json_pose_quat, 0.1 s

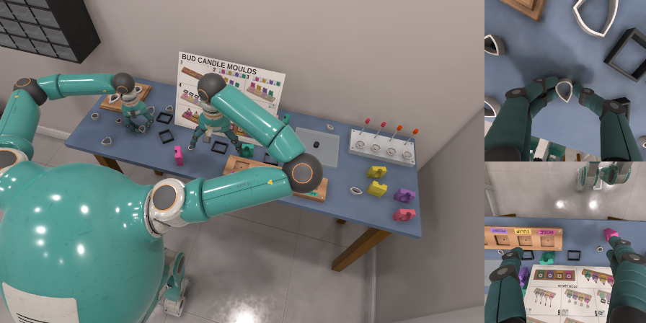R 332 -280 211, 0 0 -100, 0 100 0, 126, tips 0 -75 146, 12 74 147, -12 74 147. L 496 86 19, 1 0 -100, 36 -93 0, 19, tips 0 19 145, 12 -18 147, -12 -17 147. Base. Camera -185 -442 929, 55 8 -83, 19 -98 3
{"right": {"position": [0.332, -0.280, 0.211], "rotation": [0.001, 0.000, 1.000, 0.000], "gripper": 0.126, "thumb": [0.000, -0.075, 0.146], "index": [0.012, 0.074, 0.147], "middle": [-0.012, 0.074, 0.147]}, "left": {"position": [0.496, 0.086, 0.019], "rotation": [0.000, 0.983, 0.181, 0.004], "gripper": 0.019, "thumb": [0.000, 0.019, 0.145], "index": [0.012, -0.018, 0.147], "middle": [-0.012, -0.017, 0.147]}, "base": [0.000, 0.000, 0.000]}

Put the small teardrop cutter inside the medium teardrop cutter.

{"right": {"position": [0.332, -0.279, 0.211]}, "left": {"gripper": 0.004, "thumb": [0.000, 0.012, 0.143], "index": [0.012, -0.013, 0.146], "middle": [-0.012, -0.013, 0.145]}}
